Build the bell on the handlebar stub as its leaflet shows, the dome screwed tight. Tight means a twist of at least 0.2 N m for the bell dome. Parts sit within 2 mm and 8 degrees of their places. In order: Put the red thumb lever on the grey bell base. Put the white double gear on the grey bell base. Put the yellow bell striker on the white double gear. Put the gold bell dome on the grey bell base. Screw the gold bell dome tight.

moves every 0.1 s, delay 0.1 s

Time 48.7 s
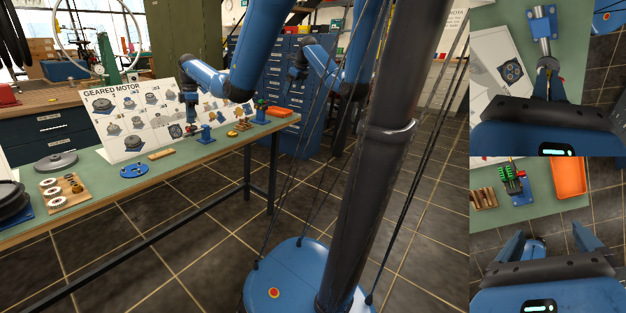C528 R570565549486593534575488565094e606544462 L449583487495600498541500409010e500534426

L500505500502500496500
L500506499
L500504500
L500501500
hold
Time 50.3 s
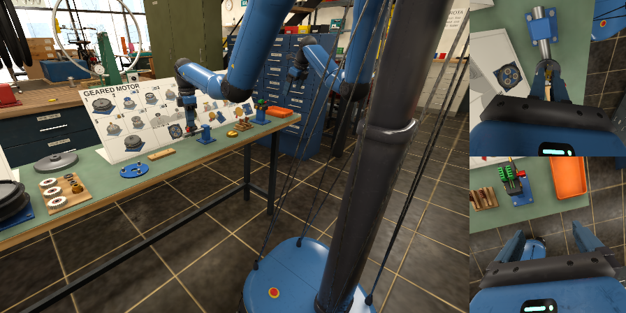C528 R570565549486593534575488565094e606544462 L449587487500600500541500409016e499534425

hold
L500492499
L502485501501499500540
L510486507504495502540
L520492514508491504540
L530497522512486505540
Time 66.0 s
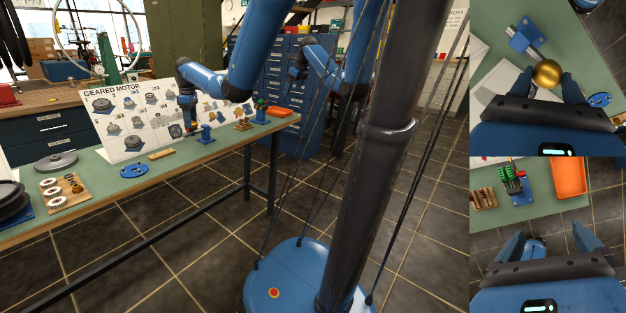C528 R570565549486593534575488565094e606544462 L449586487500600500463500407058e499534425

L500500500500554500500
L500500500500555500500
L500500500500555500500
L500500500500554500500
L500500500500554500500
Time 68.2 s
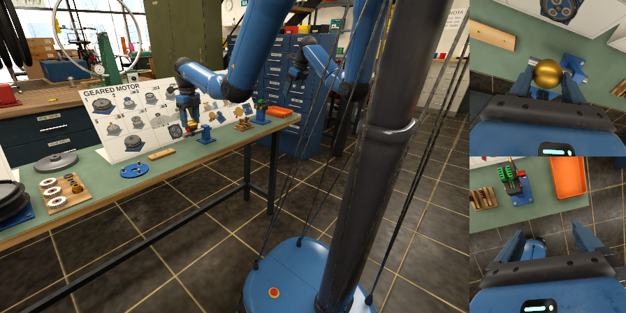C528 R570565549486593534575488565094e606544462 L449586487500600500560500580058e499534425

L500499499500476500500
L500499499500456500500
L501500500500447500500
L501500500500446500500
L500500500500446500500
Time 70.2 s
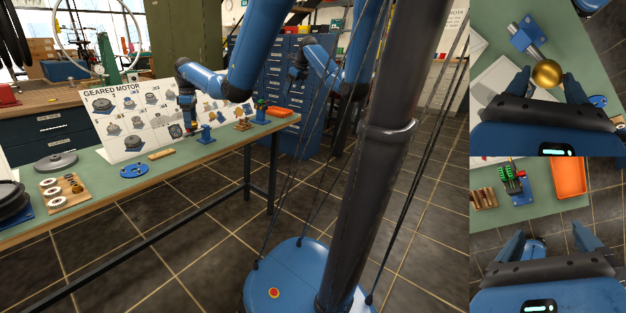C528 R570565549486593534575488565094e606544462 L449586487500600500510500400067e499534425

L500499500500446500500
L500500500500446500500
L500500500500445500500
L500500500500445500500
L500500500500446500500
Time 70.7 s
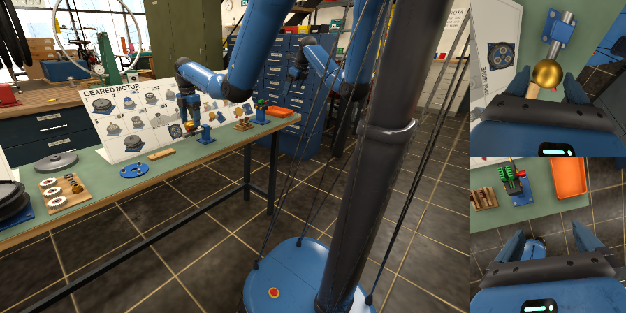C528 R570565549486593534575488565094e606544462 L449586487500600500591500458067e499534425

L500500500500446500500
L500499500500446500500
L500499499500449501483
L501500499500468501500
L501500500500489500500
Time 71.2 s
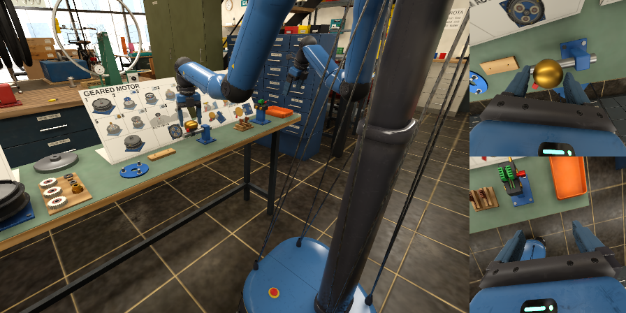C528 R570565549486593534575488565094e606544462 L449586487500600500590500544067e500534425

hold
hold
hold
hold
hold
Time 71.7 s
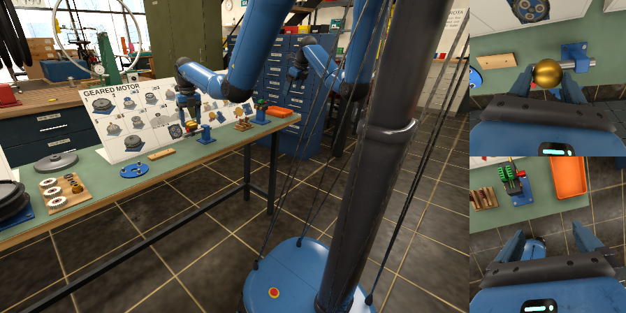C528 R570565549486593534575488565094e606544462 L449586487500600500589500546058e499534425

hold
L500500500500523500500
L500500500500546500500
L500500500500554500500
L500500500500554500500
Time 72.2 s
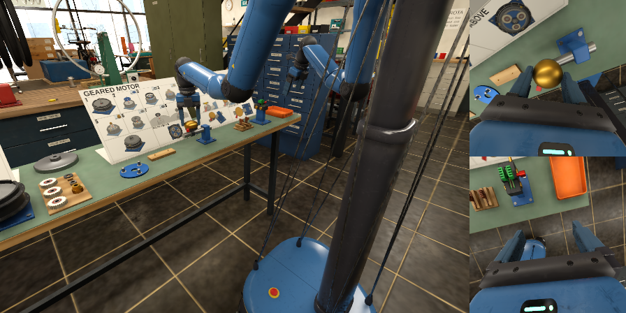C528 R570565549486593534575488565094e606544462 L449586487500600500600500492058e499534425

L500500500500554500500
L500500500500555500500
L500500500500555500500
L500500500500555500500
L500500500500554500500
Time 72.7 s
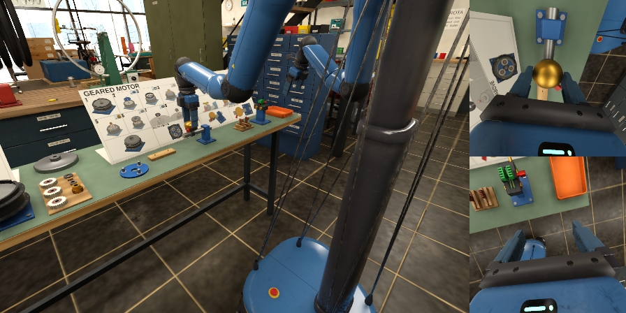C528 R570565549486593534575488565094e606544462 L449586487500600500544500410058e499534425

L500500500500554500500
L500500500500555500500
L500500500500555500500
L500500500500554500500
L500500500500554500500
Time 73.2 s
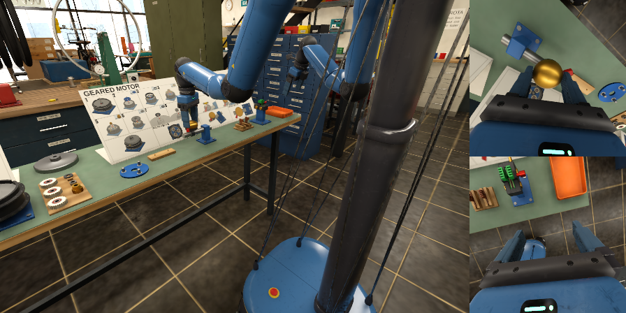C528 R570565549486593534575488565094e606544462 L449586487500600500454500411058e499534425

L500500500500555500500
L500500500500555500500
L500500500500554500500
L500499500500554500500
L500499500500555500500
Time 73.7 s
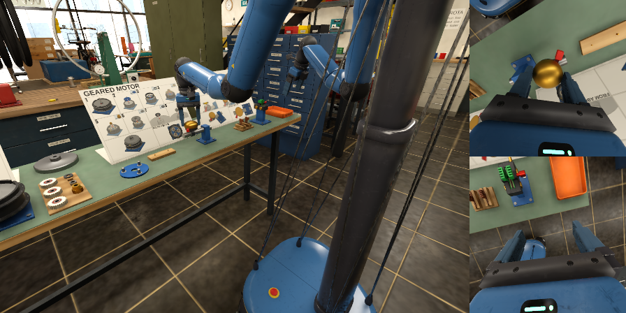C528 R570565549486593534575488565094e606544462 L449586487500600500400500494058e499534425

L500499500500555500500
L500499500500554500500
L500499500500554500500
L500499500500555500500
L500499500500555500500
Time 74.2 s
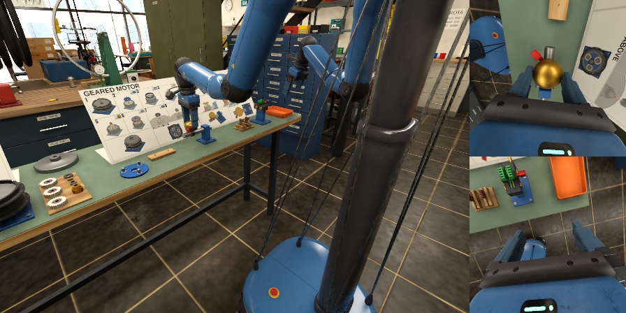C528 R570565549486593534575488565094e606544462 L449586487500600500454500589058e499534425

L500499500500554500500
L500499500500554500500
L500499500500555500500
L500499500500551500500
L500499500500531500500
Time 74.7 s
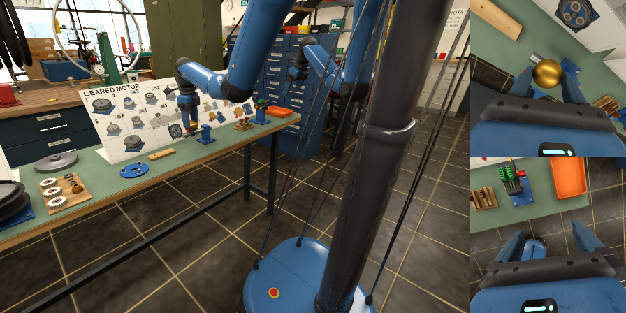C528 R570565549486593534575488565094e606544462 L449586487500600500543500590058e499534425

L500499500500511500500
hold
hold
L500499500500499500510
L500499500500495500500
L500499500500477500500
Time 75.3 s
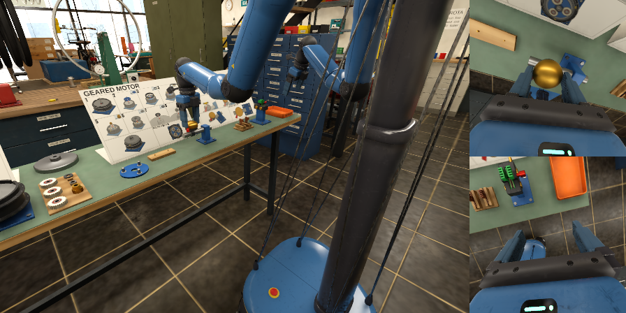C528 R570565549486593534575488565094e606544462 L449586487500600500559500581058e499534425

L500499500500457500500
L501500499500447500500
L501500499500445500500
L500500499500446500500
L500500500500446500500
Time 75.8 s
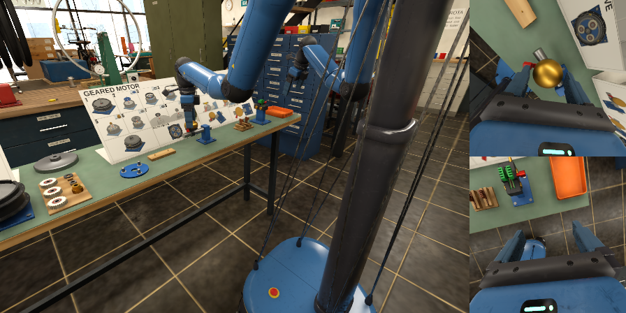C528 R570565549486593534575488565094e606544462 L449586487500600500477500597068e499534425

L500500500500445500500
L500500500500445500500
L500500500500446500500
L500500500500446500500
L500499500500446500500
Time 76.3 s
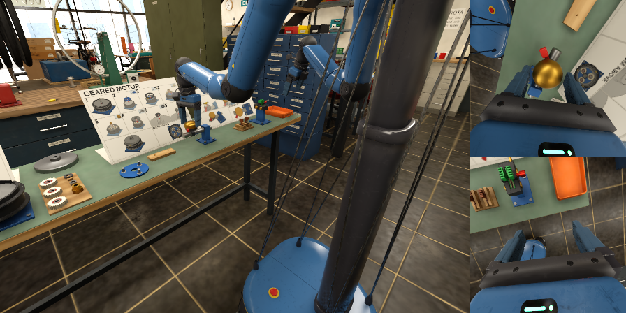C528 R570565549486593534575488565094e606544462 L449586487500600500404500529068e499534425

L500499500500446500500
L500500500500446500500
L501500500500446500500
L501500500500446500500
L500500500500445500500
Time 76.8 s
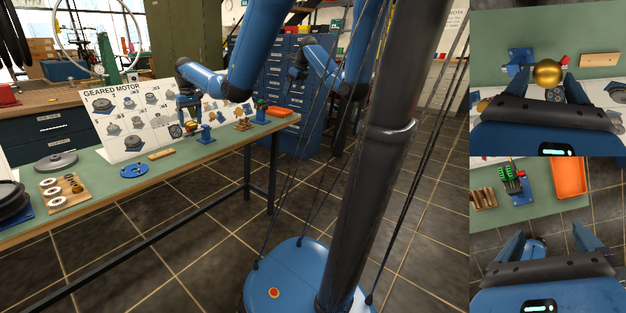C528 R570565549486593534575488565094e606544462 L449586487500600500426500433068e499534425

L500500500500445500500
L500499499501446500500
L500499499501446500500
L500500500500446500500
L500500500500446500500
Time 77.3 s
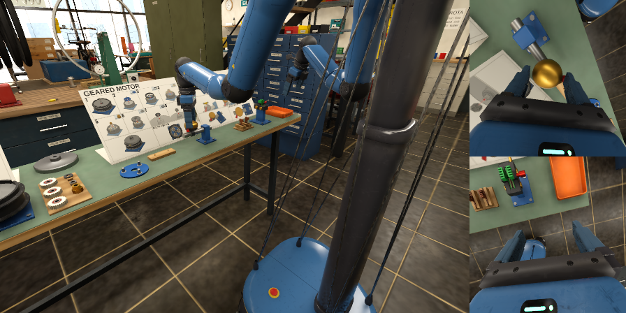C528 R570565549486593534575488565094e606544462 L449586487500600500520500402068e499534425

L500500500500446500500
L500500500500445500500
L500499500500446500500
L500499500500446500500
L500500500500445500500
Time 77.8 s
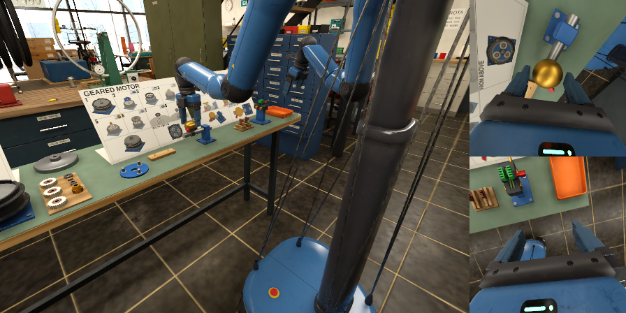C528 R570565549486593534575488565094e606544462 L449586487500600500595500468068e499534425

L500500500500446500500
L500500500500450500482
L500500500500468500500
L500500500500488500500
hold
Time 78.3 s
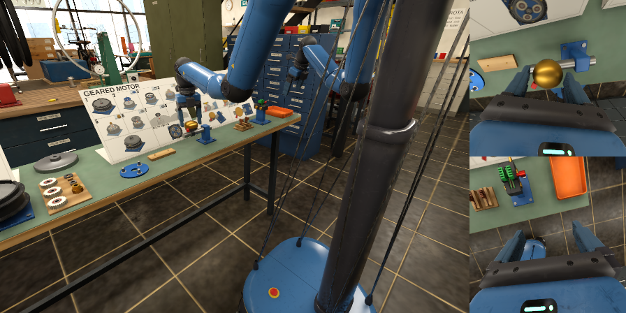C528 R570565549486593534575488565094e606544462 L449586487500600500589500546058e499534426

L500499499
hold
hold
hold
hold
L500499500500523501500
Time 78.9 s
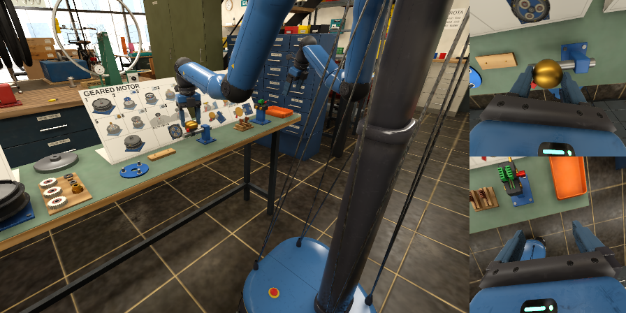C528 R570565550486593534575488565094e606544462 L449586487500600500589500546057e499534425

L500499500500547501500
L500499500500554500500
L500499499500554500500
L500499499501554500500
L500499499500555500500
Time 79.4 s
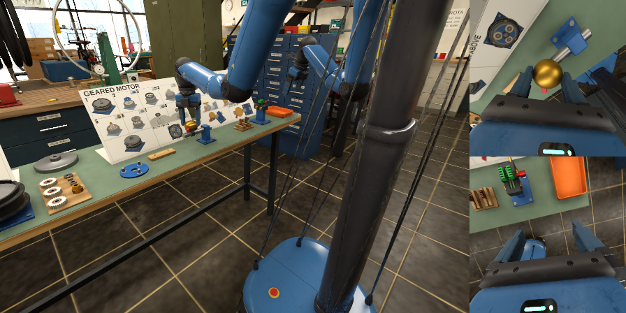C528 R570565549486593534575488565094e606544462 L449586487500600500593500462057e499534425

L500499500500555500500
L500499500500554500500
L500499500500554500500
L500499500500555500500
L500499500500555500500
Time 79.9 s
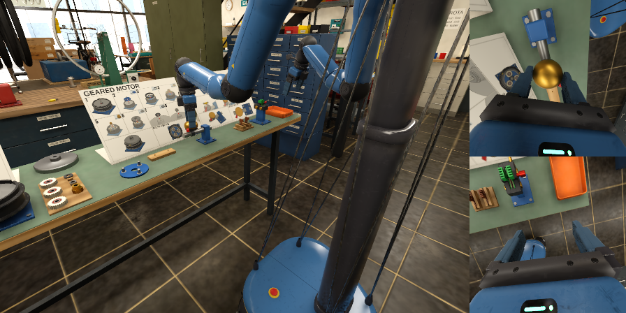C528 R570565549486593534575488565094e606544462 L449586487500600500525500403057e499534425

L500499500500554500500
L500499500500554500500
L500499500500555500500
L500499500500555500500
L500499500500554500500
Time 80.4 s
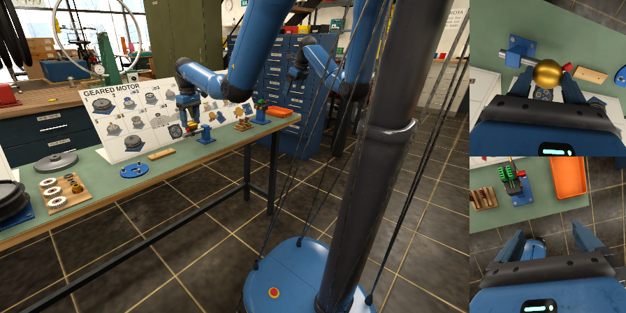C528 R570565549486593534575488565094e606544462 L449586487500600500422500438057e499534425

L500499500500554500500
L500499500500555500500
L500499500500555500500
L500499500500554500500
L500499500500554500500
